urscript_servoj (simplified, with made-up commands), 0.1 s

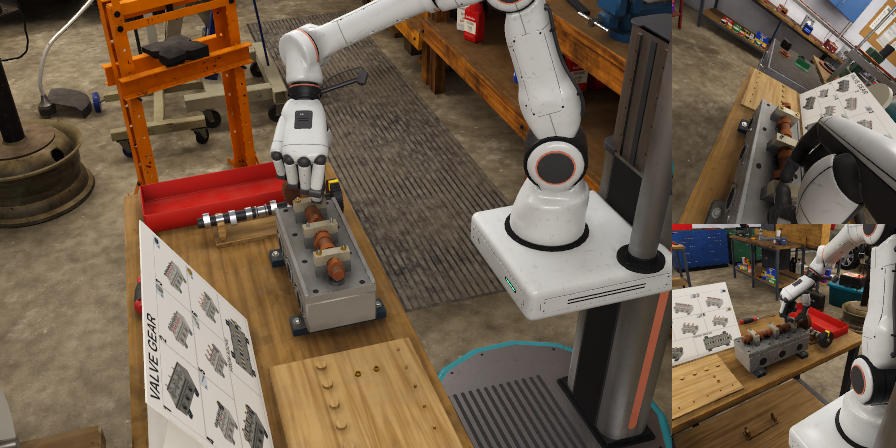R joints 28 12 105 12 89 -139, 521 -95 153, 0 0 -100, 32 95 0, 0, tips 24 53 155, 26 78 157, 9 64 89, -14 61 80, -31 59 73. Torso joints 472. Base. Camera 758 1172 958, -17 -81 -56, -97 24 -5
servoj([0.4812, 0.2021, 1.8293, 0.2107, 1.5485, -2.4307])
rq_move(255)
set_thumb([0.024, 0.053, 0.155])
set_index([0.026, 0.078, 0.157])
set_middle([0.009, 0.064, 0.089])
set_ring([-0.014, 0.061, 0.080])
set_little([-0.031, 0.059, 0.073])
set_torso([0.472])
set_base([0.000, 0.000, 0.0000])

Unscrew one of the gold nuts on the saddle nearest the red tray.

servoj([0.4965, 0.0487, 2.0161, 0.4056, 1.2128, -2.0360])
set_thumb([0.025, 0.050, 0.155])
set_index([0.026, 0.081, 0.157])
set_base([0.000, 0.000, -0.0001])
